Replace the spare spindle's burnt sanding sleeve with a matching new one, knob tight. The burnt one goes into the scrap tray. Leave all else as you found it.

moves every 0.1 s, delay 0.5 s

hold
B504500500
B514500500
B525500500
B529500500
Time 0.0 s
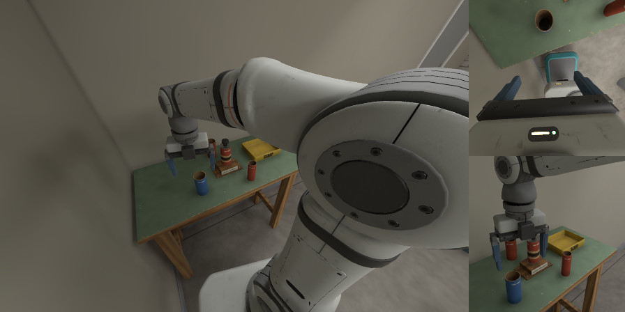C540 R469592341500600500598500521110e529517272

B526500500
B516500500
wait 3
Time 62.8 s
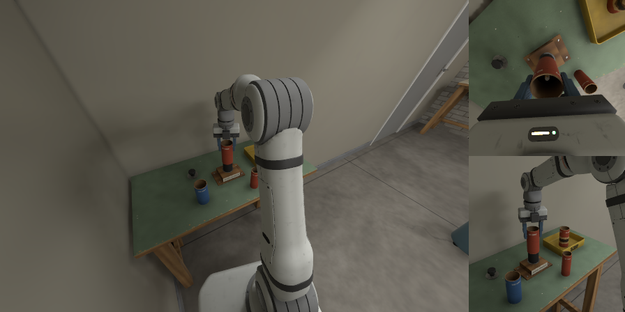C540 R492618398500600500600500502055e518528314

hold
R500500501500500500500
hold
hold
hold
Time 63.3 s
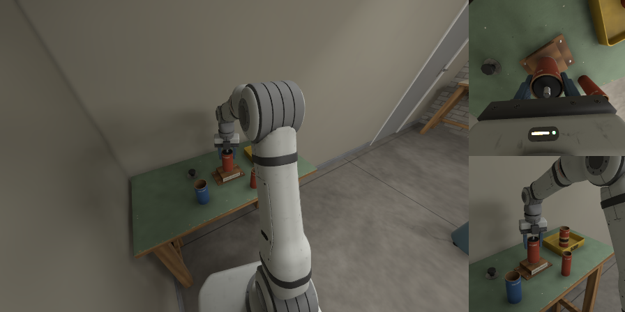C540 R492627398500600500600500502055e517529317

R500500500500500500511
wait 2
R500500500
R500500500500499500506
R500495500500493500500
R500489500499486500500
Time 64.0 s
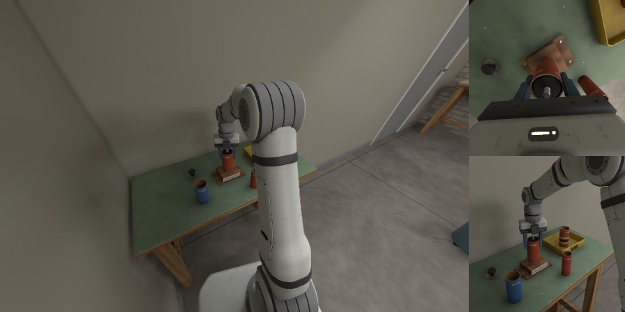C540 R493627398500600501600500502058e517529316

R500478499500482500500
R500470500500481500500
R498464499500480500500
R495462500500480500500
R487470500500480499500
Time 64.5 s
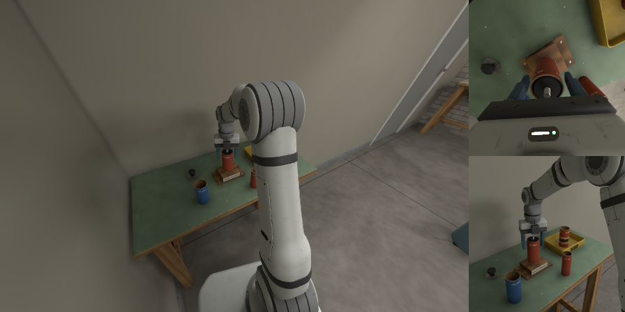C540 R493625398500600500599500512072e517529316

R479480499500481499500
R470495499500481500500
R464507498500480500500
R461517498500480500500
R461522499500481500500
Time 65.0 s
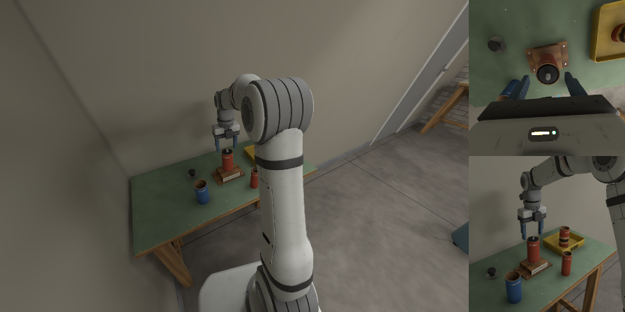C540 R491609398500600500591500542072e517527312

R464526499500481500500
R465527498500481500500
R466529498500480501500
R468530499500480501500
R470532499500481500500
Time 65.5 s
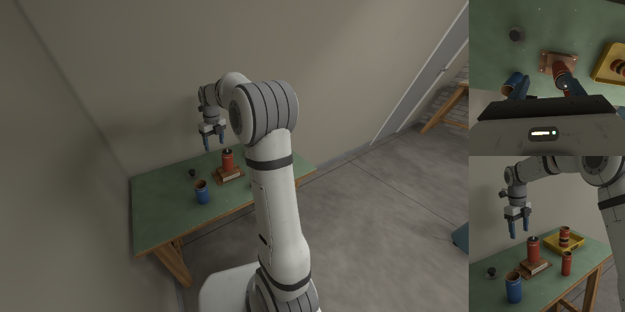C540 R474611397500600500570500571072e510530315

R470533499500481500500
R473532498500481500500
R479530499500481500500
R485524499500480501500
R492519500500481501500
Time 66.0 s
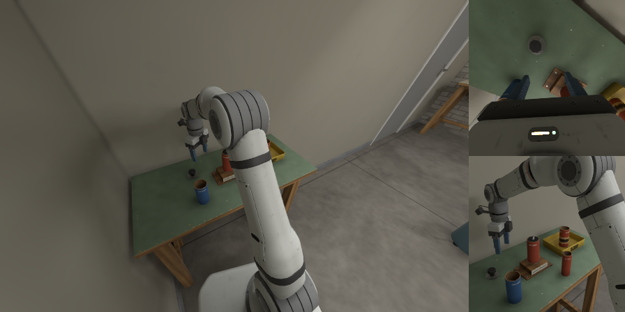C540 R457625396500600500541500591072e500536322

R497511500501487500500
hold
R499500499500499500500
hold
R500500500
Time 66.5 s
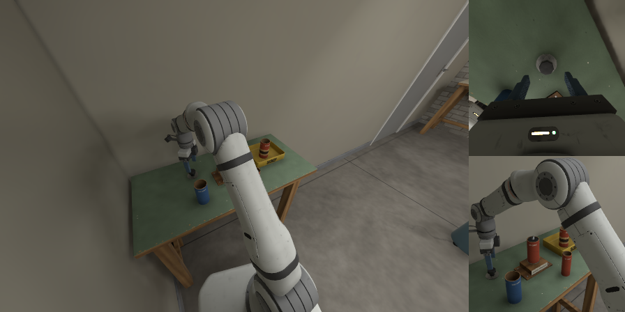C540 R446641396500600499507501600072e493543327

hold
R500500500500500500478
R500504500
R500511500500499500500
R500517500
R500520500500499500500
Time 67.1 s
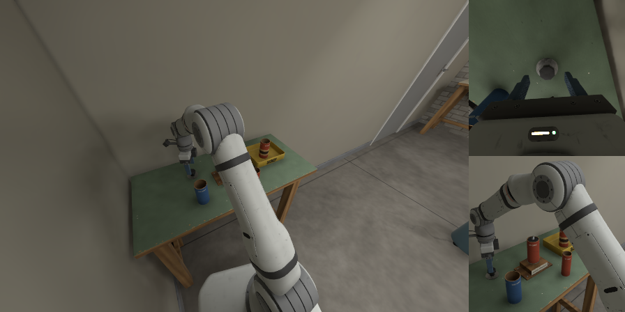C540 R445643396500600500499500600072e492543327

R500518500500498500500
R500514499
R500507500
hold
R500500500
hold
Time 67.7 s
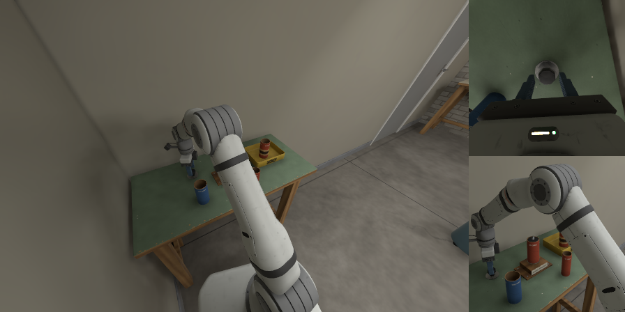C540 R445650396500600500498500600050e491546329

R500500500500500500460
R500500500500500500460
R501500500500500500460
R501499499500500500460
R500499500500500500490
R500499500500500500490
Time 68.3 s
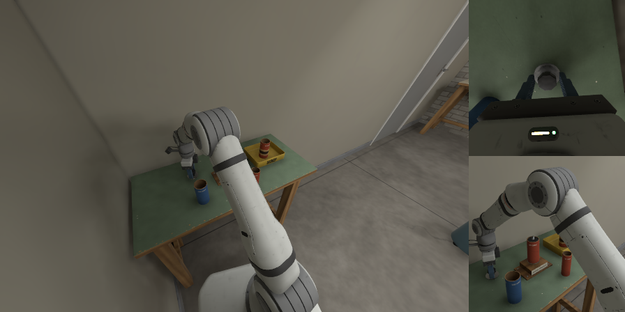C540 R445653396500600500496500600050e490547330

R500499500500499500490
R500495500500493500500
R500488500500486500500
R501479500501482500500
R503471500501481500500
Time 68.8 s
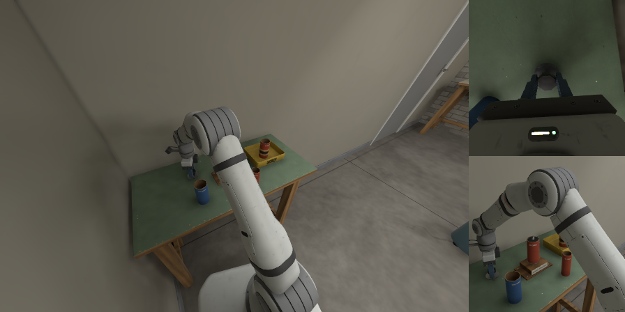C540 R445653396500600500496500600037e490547330

R506466499500480500500
R510463500500480500500
R514462500500481500500
R518461501500481500500
R521463501500480500500
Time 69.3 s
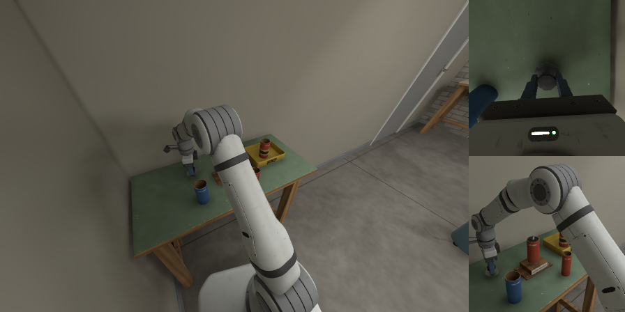C540 R446643396500600501470500595037e492544327

R524466501500480500500
R527468501500481499500
R529470501500481499500
R531472501500480500500
R532474501500480500500
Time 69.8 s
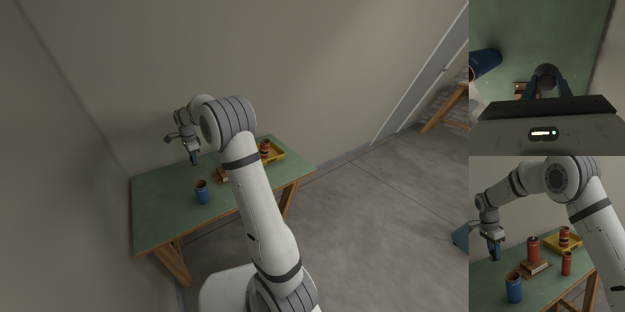C540 R454624396500600500438499579037e499536321

R534477501500481499500
R536480501500481499500
R538484501500480500500
R539487502500480500500
R535495502500480499500
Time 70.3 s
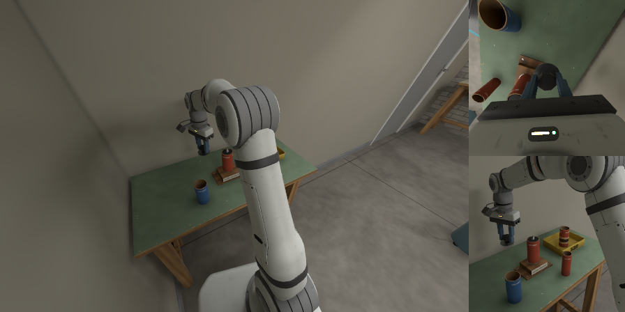C540 R468611397499600500417499555037e508530315

R530503501500481499500
R520509501500481499500
R510511500500481500500
R503509500500486500500
R501504500
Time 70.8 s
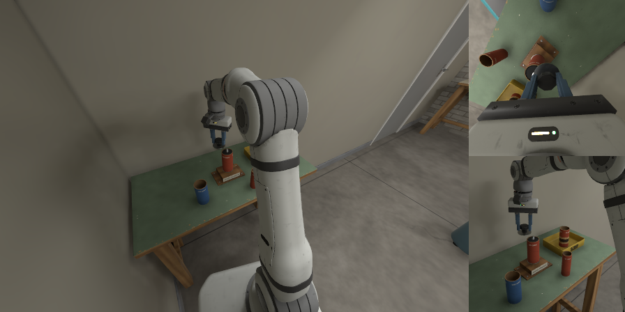C540 R487604398500600500403500523037e516527311

hold
hold
hold
R500500500
R500502499
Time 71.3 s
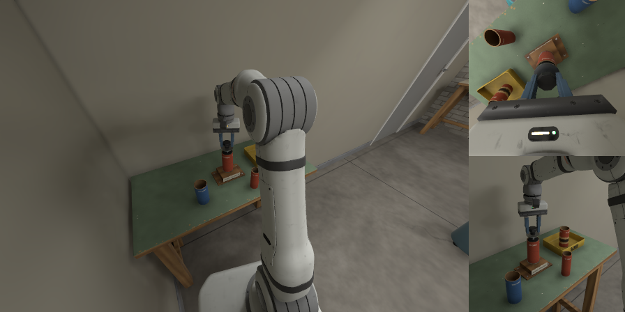C540 R493608398500600500400500497037e518526311

R500504499
R500505499
R499505500
R499505500
R500505500
R500505500
R500505500
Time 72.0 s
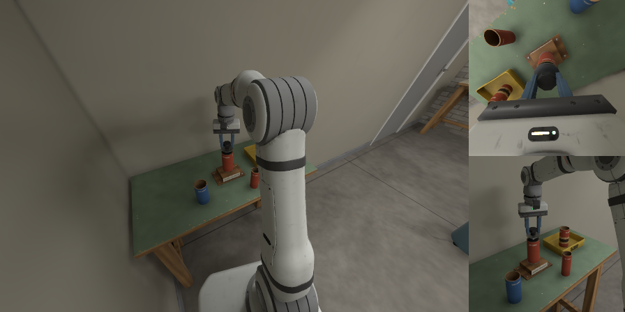C540 R493609397500600500400500497037e518526311

hold
R500499500
hold
hold
hold
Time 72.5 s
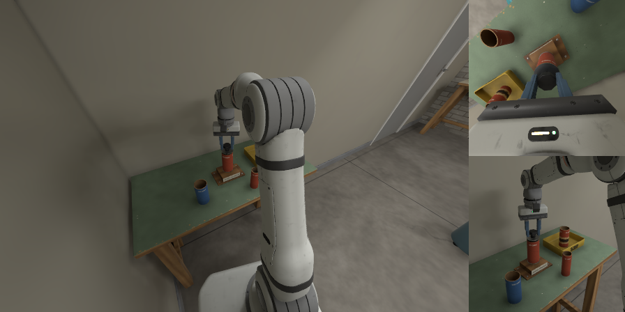C540 R493612397500600500400500497037e518527312

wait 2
R500500500
R500501500500503500500
R500501500500521500500
R500501500500540500500
R500501500500553501500
R500501500500557501500
R500501500500558501500
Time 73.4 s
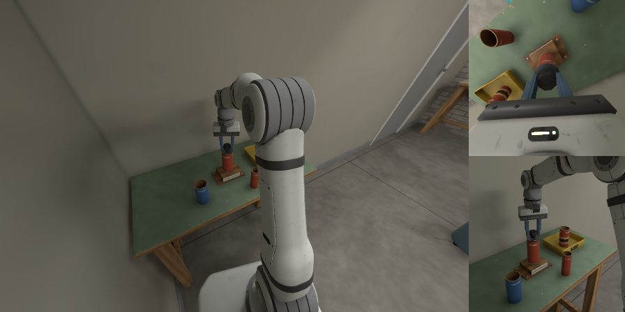C540 R493612398500600500400500499037e518527312

R500501500500558501500
R500501500500559501500
R500501500500559501500
R501501500500559501500
R501501500500559500500
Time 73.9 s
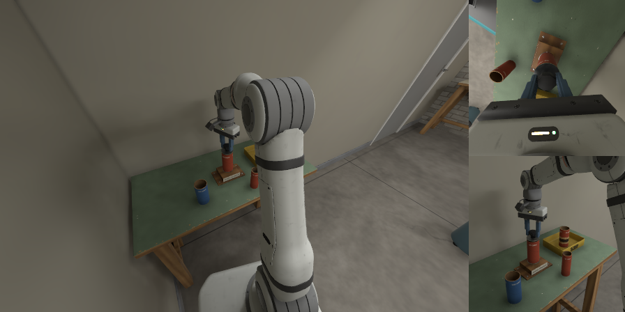C540 R492612398500600500443500582037e518527312

R501501500500558500500
R501501499500558500500
R500501499500559500500
R500501499500559501500
R500501499500558501500
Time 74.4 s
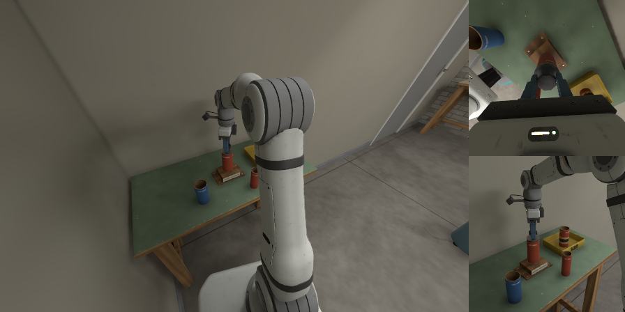C540 R492612398500600500534500594037e518527312

R500501499500558501500
R500501499499559501500
R500501499499559501500
R499501499500559501500
R499501499500559501500
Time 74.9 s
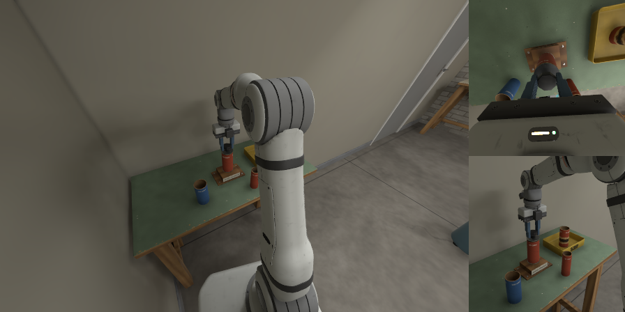C540 R493612398500600501598500519037e518527312

R499501499500558501500
R499501500501558501500
R499501500501559501500
R499501500501559501500
R499501500501559501500
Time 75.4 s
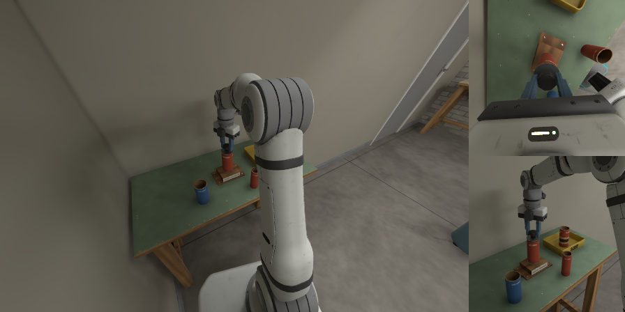C540 R493612398501600500565499424037e518527312

R499501500501558501500
R499501501501556501500
R499501501501550500500
R499501501500532500500
R499501501500513500500
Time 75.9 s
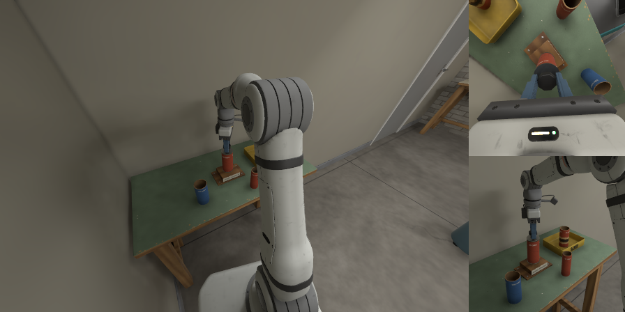C540 R493612398500600499467499406037e518527313

hold
hold
R500500500500500500500
hold
hold
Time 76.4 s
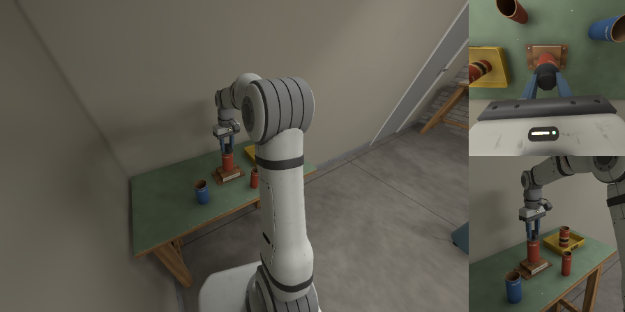C540 R493612398500600500415500448037e518527313

hold
R499500501501493500510
R499501501501486500500
R499501501500476500500
R499501501500466499500
R500500500500455499500
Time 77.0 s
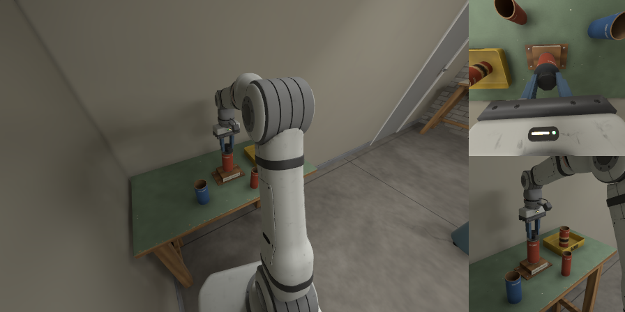C540 R493612398500600500414500448037e518527312

R500499500500447500500
R500500500500443500500
R501500500500442500500
R500500499500441500500
R500499500500441500500
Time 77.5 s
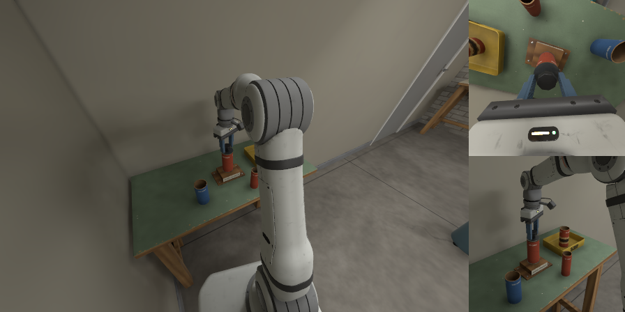C540 R492613398500600500449500414047e518527313

R500499500500441500500
R500499500500442500500
R500500500500442500500
R500500500501441499500
R500500500501441499500
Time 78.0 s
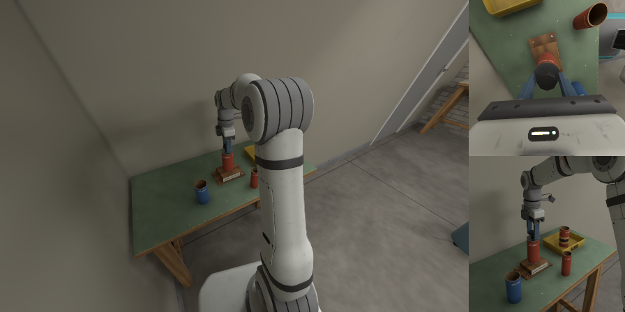C540 R492612398500600500548500412047e518527313

R500499499500442500500
R501500500500442500500
R501500500500442499500
R500500500500441499500
R499499500500441499500
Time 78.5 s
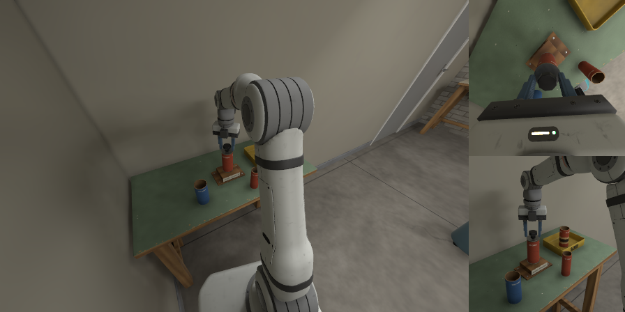C540 R492612398500600500600500497047e518527312

R500500500500441500500
R500499500500442500500
R500499500500442500500
R500500500500442500500
R500500499500441499500
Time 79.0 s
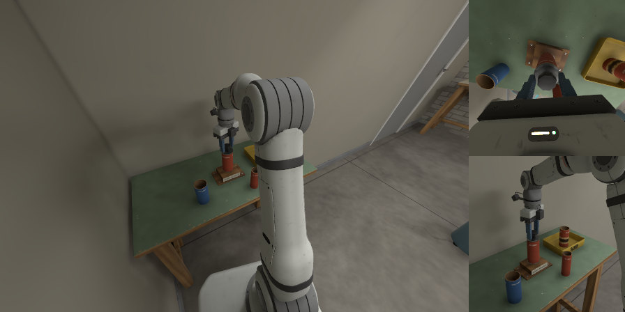C540 R493612398500600500553500585047e518527312

R500500500501441499500
R500499500501441500500
R500499500500443500500
R501500500500450500500
R500500500500459500500
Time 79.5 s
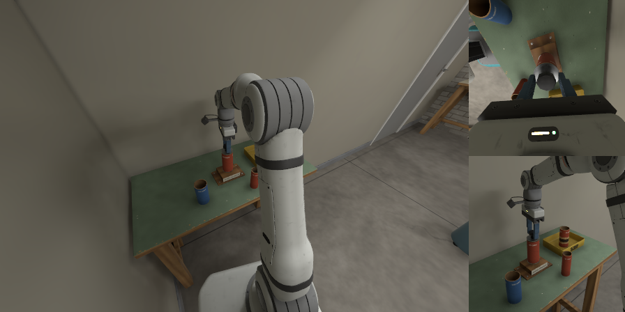C540 R492612398500600500453500588047e518527313

R500500500500471500500
R500499500500482500460
R500500500500494500460
R500500499500507500460
R500500499500528500460
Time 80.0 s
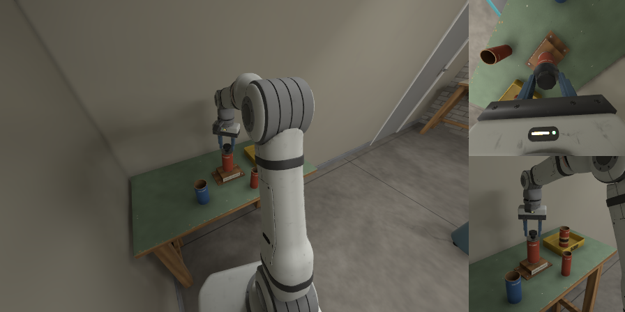C540 R493612398500600500401500515047e518527312

R500500499500547500490
R499500499500557500490
R499500499500560500490
R499500499500560501500
R499500500500559501500
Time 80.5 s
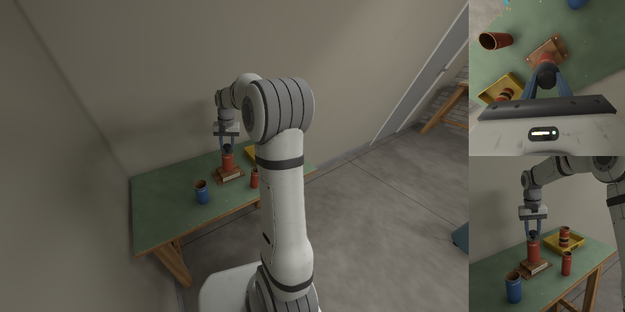C540 R493612398500600500401500516037e518527312

R499500500500559501500
R499500500500559501500
R498500500500559501500
R498500500500559501500
R499500501500559501500
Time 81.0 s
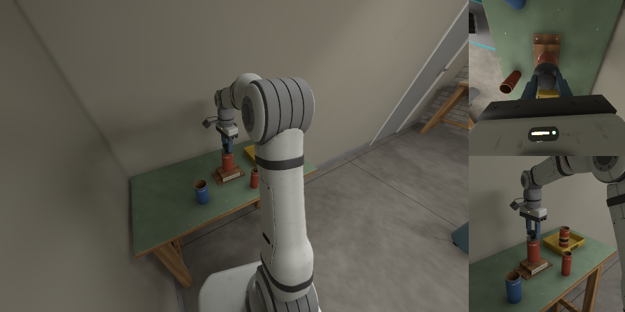C540 R493612398500600500462500593037e518527312

R499500501500560501500
R499500501500560501500
R499500501500559501500
R499500501500559501500
R499500501501559501500
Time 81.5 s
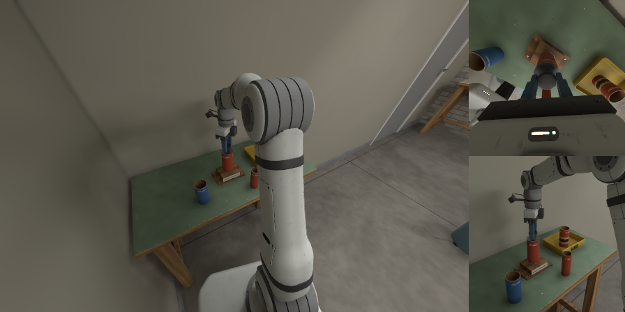C540 R493612398500600500561500579037e518527313

R499500501501559501500
R500500501500559501500
R500500501500559501500
R500500501501559501500
R500500501501559501500
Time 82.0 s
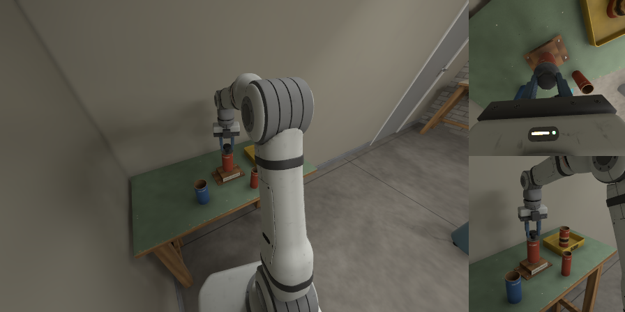C540 R493612397501600500599499487037e518527312

R500500501501559501500
R501500501501559501500
R501500501501558500500
R501500500501558500500
R501500500501557500500
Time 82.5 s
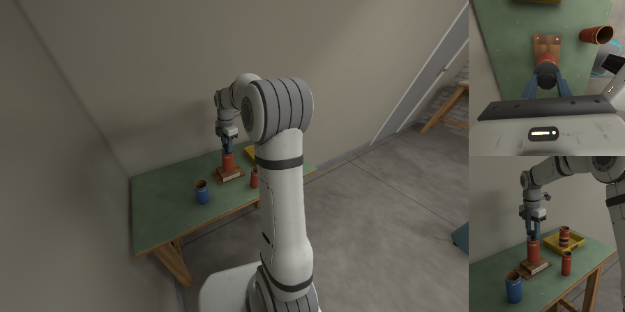C540 R492612398500600499538499408037e518527313

R501500500501550500500
R500500500500540500500
R500500500500523500500
hold
hold
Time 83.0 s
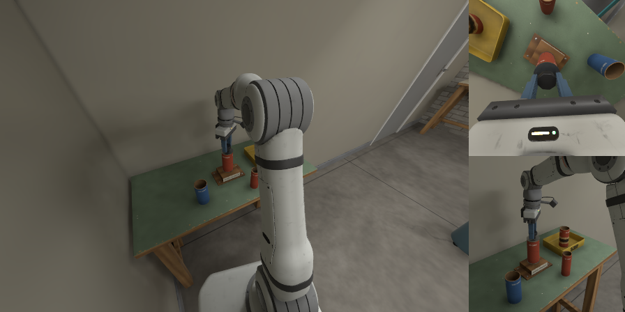C540 R492612398500600500440499420037e518527312

hold
R500500500500495500510
R500500500500487499500
R500500500500476499500
R500500499500466500500
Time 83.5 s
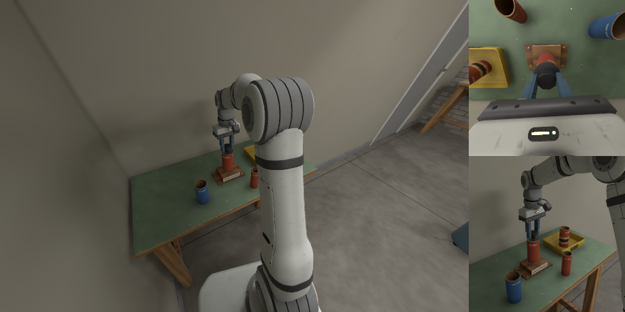C540 R492612398500600500415500448037e518527313

R500499499500455500500
R500499500500447500500
R500500500500443500500
R500500500500442500500
R501500500500442500500
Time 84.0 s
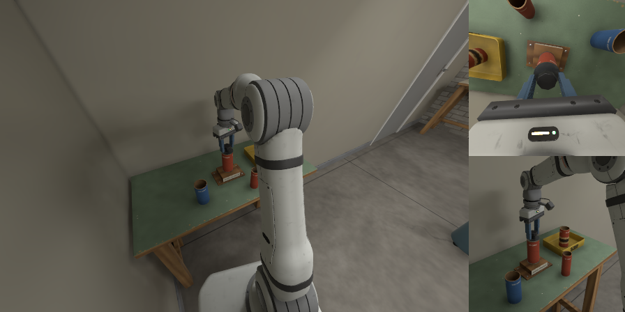C540 R492613398500600500435500424047e518527313

R500499500500441500500
R500500500500441500500
R500500500501441500500
R500500500501442499500
R500500500500442499500
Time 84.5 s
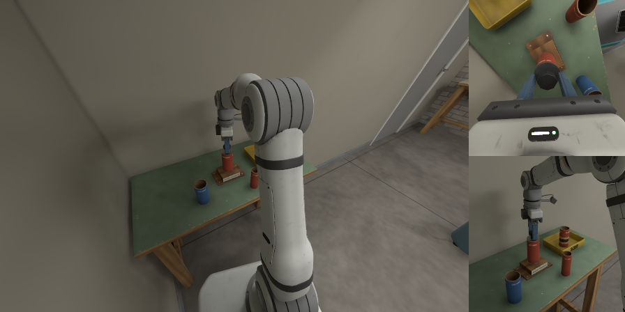C540 R492612398500600500528500404047e518527313

R500500500500442499500
R500500500500441500500
R500499499500441500500
R500499499500442499500
R500500500500442499500
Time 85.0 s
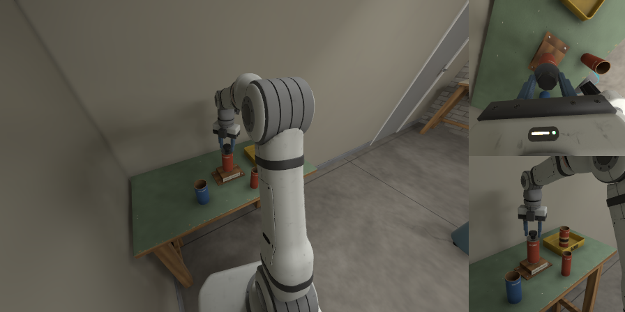C540 R492612398500600500597500476047e518527312

R500500500500441500500
R500500500500441500500
R500500500500442500500
R500500500500442499500
R500500500500442499500
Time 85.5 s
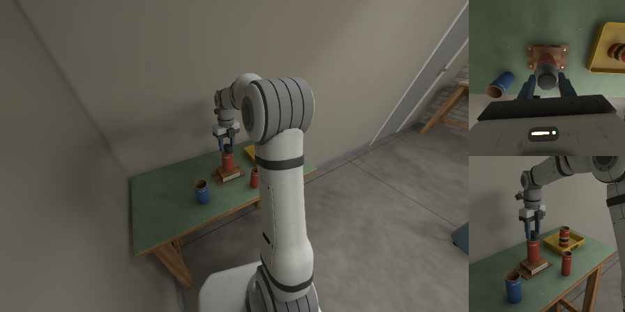C540 R492612398500600500569500572047e518527312

R500500500501441500500
R500499500500441500500
R501499500500442500500
R500500500500443500500
R500500499500450500500
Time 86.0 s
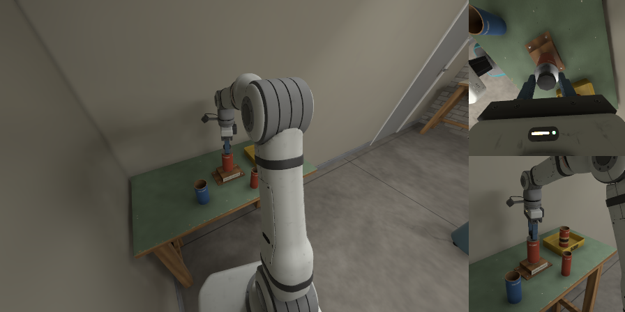C540 R492613398500600500473500596047e518527313

R500500499501459500500
R500500500501470500500
R500500500500481500460
R500499500500494500460
R500500500500508500460
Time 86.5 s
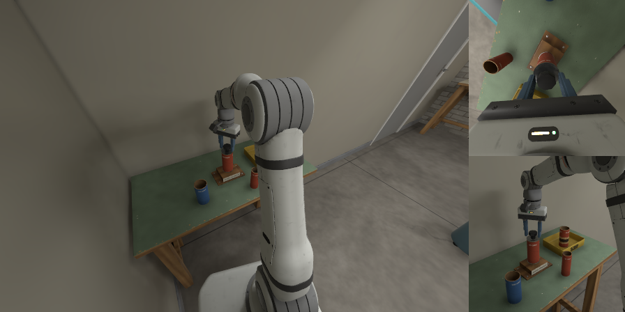C540 R492612398500600500404500529047e518527313

R500500500500529500500
R500500500500547500462
R500500500500556500500
R499500500500558501500
R499500500500559501500
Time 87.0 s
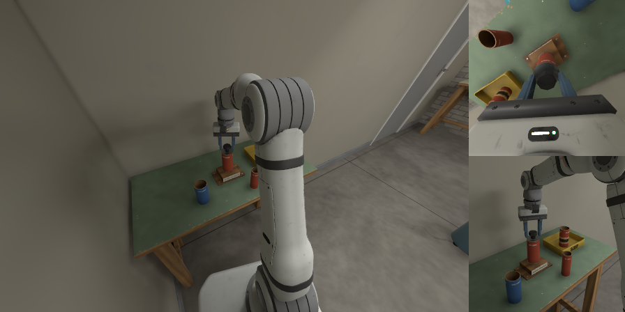C540 R493612398500600500400500504038e518527312

R499500500500559501500
R499500500500559501500
R499500500500558501500
R499500500500558501500
R499500500500559501500
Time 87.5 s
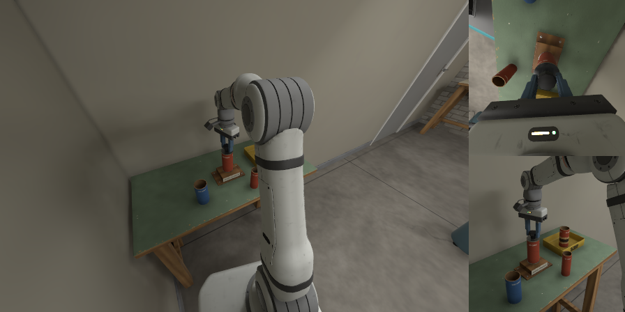C540 R493612398500600500444500583037e518527312

R499500501500559501500
R499500501500559501500
R499500501500559501500
R499500501500558501500
R499500501500558501500
